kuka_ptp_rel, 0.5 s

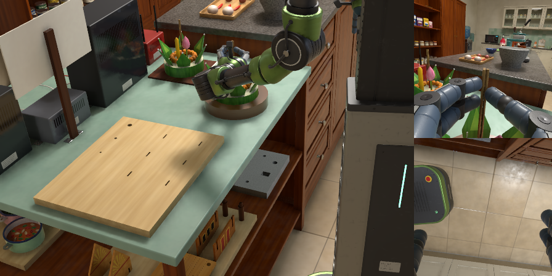R joints -28 45 35 19 -115 31, 563 71 188, 0 0 -100, 100 0 0, 126, tips 0 -75 146, 12 74 147, -12 74 147. L joints 64 -3 67 88 -95 -27, 449 464 189, 99 16 2, 16 -99 -2, 3, tips 0 11 145, 12 -10 146, -12 -9 147. Torso joints 804. Base. Camera -1114 174 896, 81 21 -55, 20 -98 -7

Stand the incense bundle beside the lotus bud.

L: PTP_REL {A1 0.00, A2 0.30, A3 -0.88, A4 -0.05, A5 0.02, A6 -0.58}
L: GRIP(0.0)
